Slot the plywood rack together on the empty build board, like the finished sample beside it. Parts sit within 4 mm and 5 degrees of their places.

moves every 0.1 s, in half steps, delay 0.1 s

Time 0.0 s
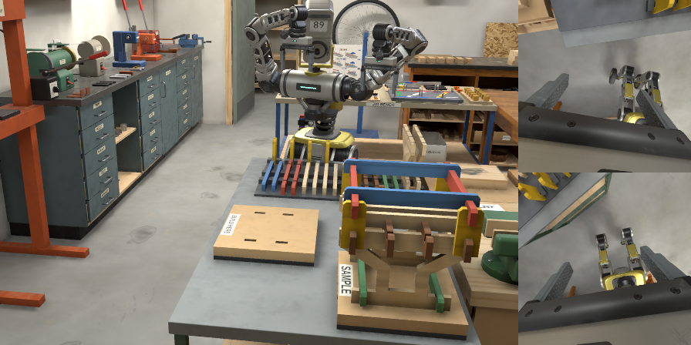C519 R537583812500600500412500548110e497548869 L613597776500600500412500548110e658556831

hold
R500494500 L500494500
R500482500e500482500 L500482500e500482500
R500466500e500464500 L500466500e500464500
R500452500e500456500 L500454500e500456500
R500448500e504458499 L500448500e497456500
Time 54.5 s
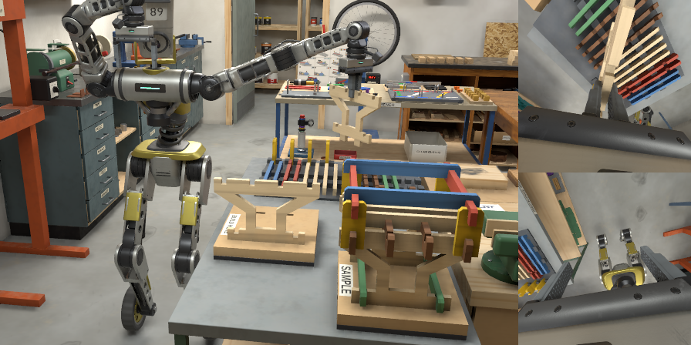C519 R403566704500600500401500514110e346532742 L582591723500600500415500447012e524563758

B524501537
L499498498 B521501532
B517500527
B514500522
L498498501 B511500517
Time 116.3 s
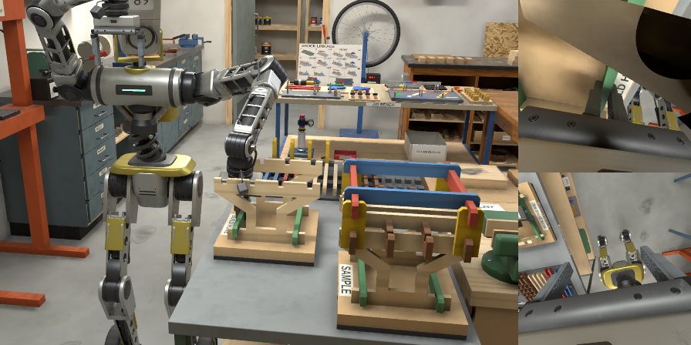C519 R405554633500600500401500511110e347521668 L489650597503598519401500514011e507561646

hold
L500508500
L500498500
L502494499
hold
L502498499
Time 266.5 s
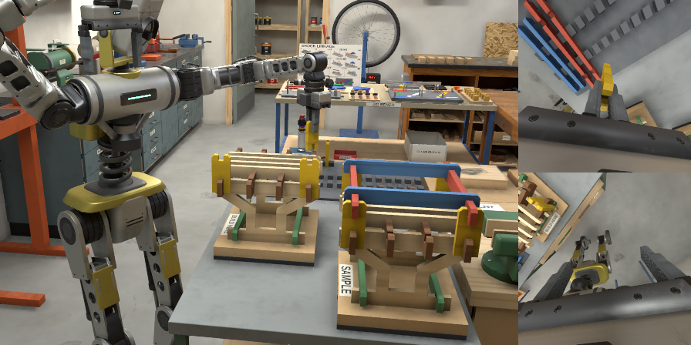C519 R422545552500600500434500425110e360523536 L542610679500600500553500415012e493572729

L493464403498534501500
L496462403498534501500
L494462405500532500500e550476436
L493462403500532500500e547470433
L493462403500532500500
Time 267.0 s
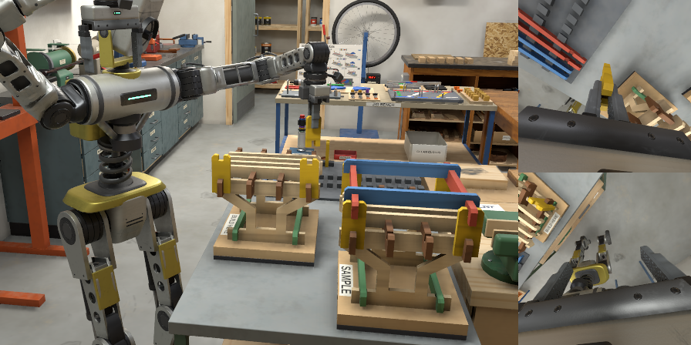C519 R422545552500600500434500425110e360523536 L540601655500600500527500404012e505569717

L493464403500534500500
L494466402497534500500
L494470402497534500500
L494478405500532500500
L495498427500524500500
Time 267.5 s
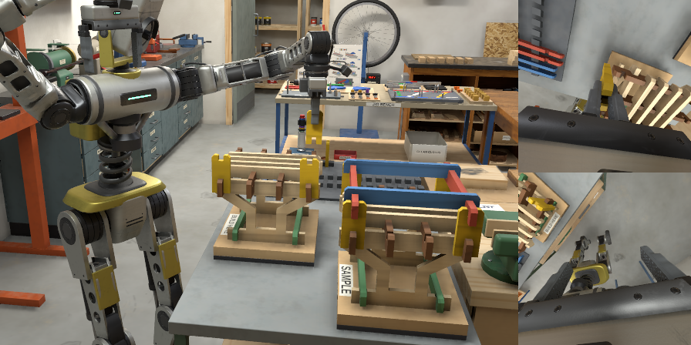C519 R422545552500600500434500425110e360523536 L538592628500600500495500400012e515562695

L496514456499514498500
L498514483499506498500
hold
L500500500
hold
hold
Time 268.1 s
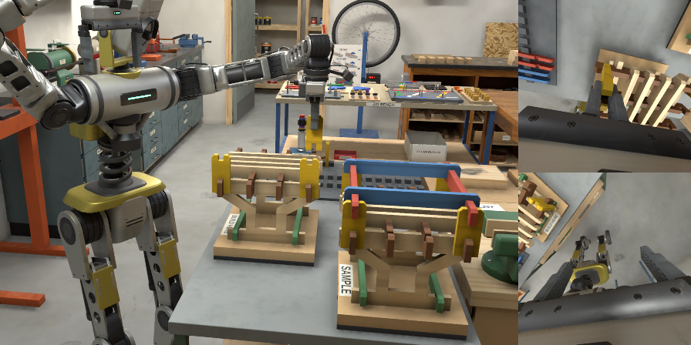C519 R422545552500600500434500425110e360523536 L537593620500600500486500401012e517561686

hold
L498502501500500497500
L498504501499500496500
L498504501499500496500
hold
L500502500500500497500
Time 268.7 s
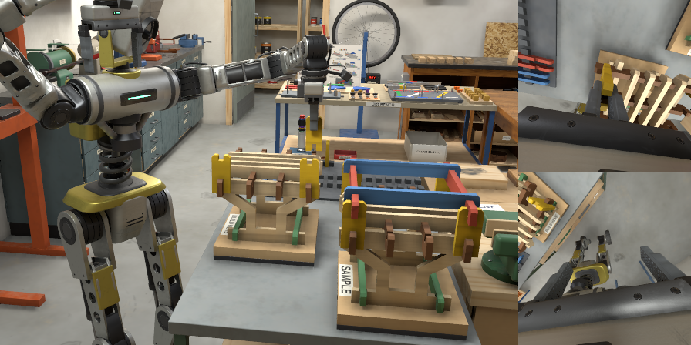C519 R422545552500600500434500425110e360523536 L537594620503600499486500401012e517561687

L500506500500500497500
L497508500500500497500
L500508500
L500510500
L500512500
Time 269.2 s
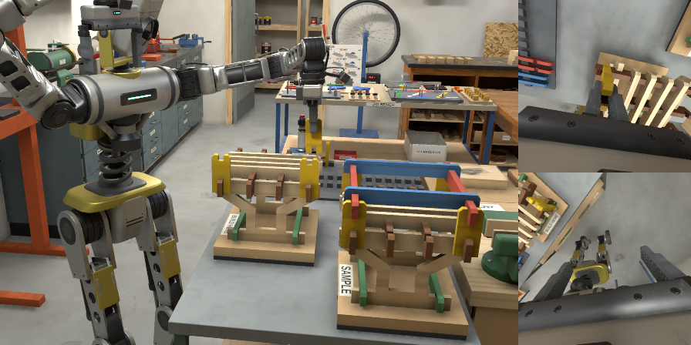C519 R422545552500600500434500425110e360523536 L537596620505600499486500401012e517562687

L500512500
L500512500
L500514500
L501514502
L501516502
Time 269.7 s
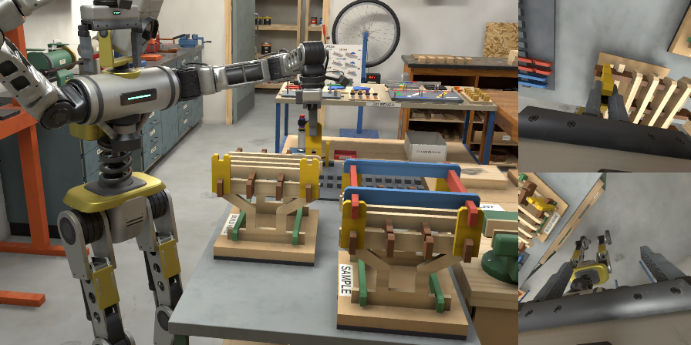C519 R422545552500600500434500425110e360523536 L537598620505600499486500401012e517563688

L503516500500500500500
L503516500
L501516502
L500516500
L500518500
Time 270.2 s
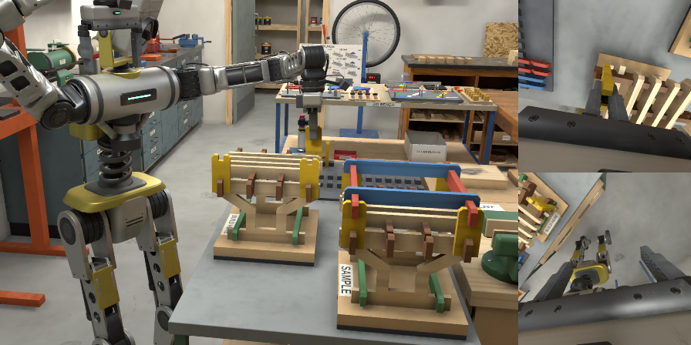C519 R421544552500600500434500425110e360523536 L537601620505600499486500401012e517564688

L503518500
L503516500
L501516502
L501514502e500498500
L503512500501500502500e500498500
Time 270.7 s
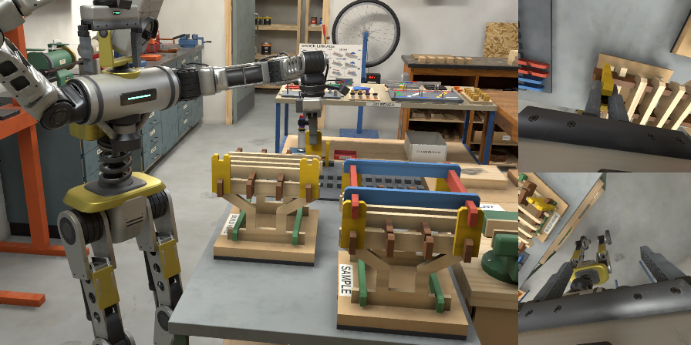C519 R422544552500600500433500425110e360523536 L537604620505600499486500401012e517565689

L502508499501500504500e500498497
hold
L502504499501500504500
hold
L501504502500500503500
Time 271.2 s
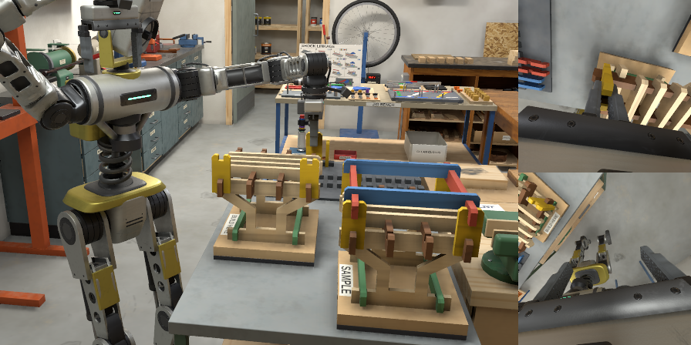C519 R422544552500600500434500425110e360523536 L538605620502600500486500401012e517564688

hold
hold
L500500500500500500500
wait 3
L500500500500500500513
hold
hold
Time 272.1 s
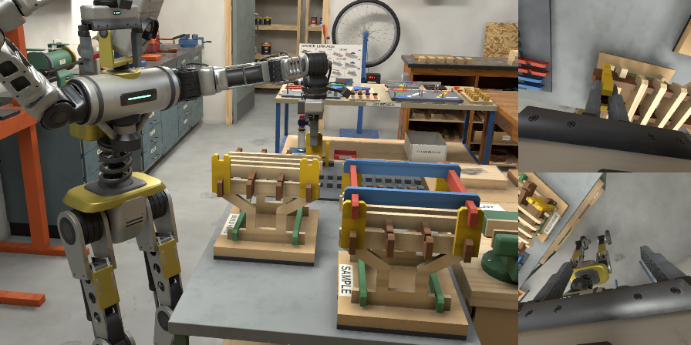C519 R422544552500600500434500425110e360523536 L538605620502600500486500401025e517564688

hold
hold
L500486500
L500468500
L500450500
L500440500501500502500
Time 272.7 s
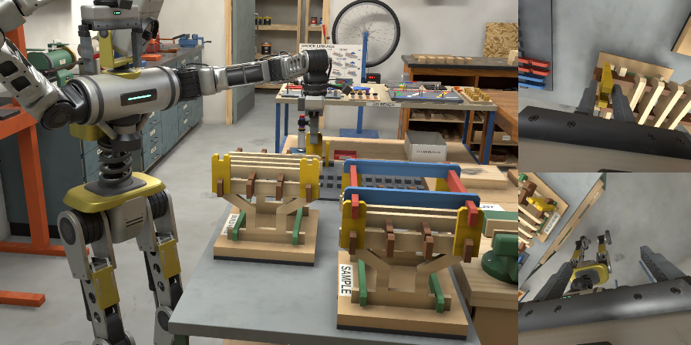C519 R422545552500600500434500425110e360523536 L538600620502600500486500401025e517562687

L500444500
L500458500
L500476500
hold
hold
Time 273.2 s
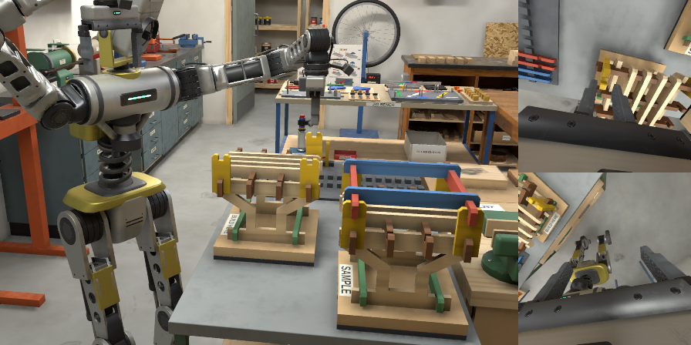C519 R422545552500600500434500425110e360523536 L538589620501600500486500401025e517559685

hold
B500500503
B500500516
B500500534
L501502504 B500500548
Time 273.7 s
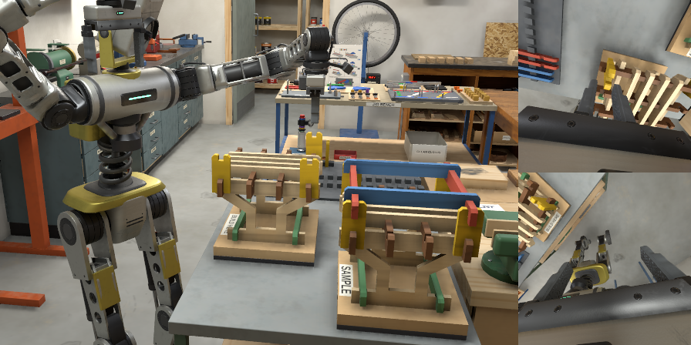C519 R424545553500600500436500423110e362523535 L538589624502600500489500401025e516559687

R503500503 B500500553
B500500549
B500500536
B500500517
R497500497 L500498497
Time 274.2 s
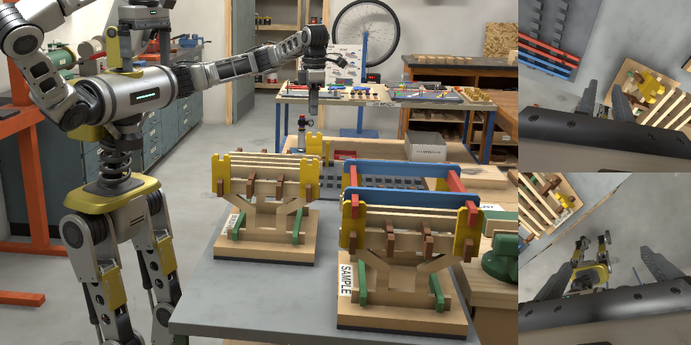C519 R439545559500600500450500414110e381523530 L539589648501600500506500400025e506559707

hold
hold
R501500502
hold
hold
